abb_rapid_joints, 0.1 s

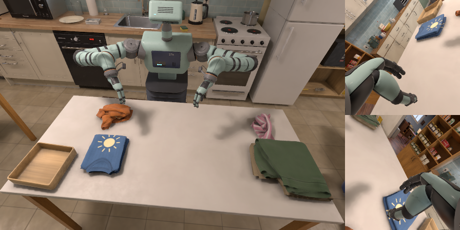R joints 71 76 -37 118 103 -83 54, 520 -198 1032, 7 4 -100, 86 50 8, 50, tips 13 8 105, 18 71 105, 3 71 105. L joints 74 79 -40 119 102 -79 53, 517 197 1033, 8 -4 -100, -86 50 -9, 50, tips 12 -8 105, 18 -71 106, 3 -71 105. Torso joints 187. Base. Camera 1216 89 1610, -72 -2 -70, -6 100 2
T_ROB_R: MoveAbsJ [71.5,76.1,-36.6,118.1,102.6,-83.3,54.0], vmax, fine, tool0;
T_ROB_R: g_MoveTo 50.1;
T_ROB_R: Set_thumb [12.5,8.0,104.8];
T_ROB_R: Set_index [17.8,70.6,105.3];
T_ROB_R: Set_middle [3.0,70.8,105.1];
T_ROB_L: MoveAbsJ [73.6,78.7,-40.0,119.2,102.3,-79.3,53.2], vmax, fine, tool0;
T_ROB_L: g_MoveTo 50.0;
T_ROB_L: Set_thumb [12.1,-8.1,104.7];
T_ROB_L: Set_index [17.6,-70.7,105.6];
T_ROB_L: Set_middle [3.0,-70.7,105.5];
Set_torso [187.2];
Set_base [0.0,0.0,0.0];

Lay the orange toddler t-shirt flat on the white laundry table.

T_ROB_R: MoveAbsJ [71.6,76.0,-36.6,118.1,102.6,-83.4,54.2], vmax, fine, tool0;
T_ROB_R: Set_thumb [12.6,8.5,104.7];
T_ROB_R: Set_index [17.8,70.8,105.3];
T_ROB_R: Set_middle [3.1,71.1,105.1];
T_ROB_L: MoveAbsJ [73.5,78.8,-39.9,119.2,102.4,-79.2,53.0], vmax, fine, tool0;
T_ROB_L: g_MoveTo 50.4;
T_ROB_L: Set_thumb [12.3,-7.8,104.7];
T_ROB_L: Set_index [17.5,-70.9,105.6];
T_ROB_L: Set_middle [3.0,-70.9,105.5];
Set_base [-10.6,-61.4,-0.3];
